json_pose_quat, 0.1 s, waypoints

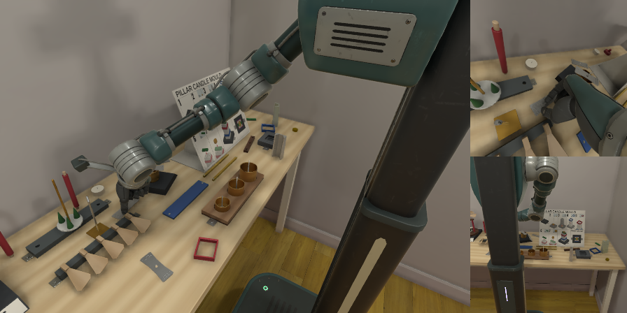R 482 155 16, 10 22 -97, 66 -75 -10, 3, tips 15 33 124, 16 59 125, 7 43 75, -10 40 66, -21 39 60. Base. Camera 0 478 530, 38 -75 -55, -87 -48 5
{"arm": {"position": [0.482, 0.155, 0.016], "rotation": [0.085, -0.931, -0.346, -0.084], "gripper": 0.003, "thumb": [0.015, 0.033, 0.124], "index": [0.016, 0.059, 0.125], "middle": [0.007, 0.043, 0.075], "ring": [-0.010, 0.040, 0.066], "little": [-0.021, 0.039, 0.060]}, "base": [0.000, 0.000, 0.000]}

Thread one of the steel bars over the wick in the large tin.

{"arm": {"position": [0.479, 0.148, 0.014], "rotation": [0.083, -0.932, -0.342, -0.082], "gripper": 0.004, "index": [0.015, 0.063, 0.127], "little": [-0.022, 0.039, 0.060]}}
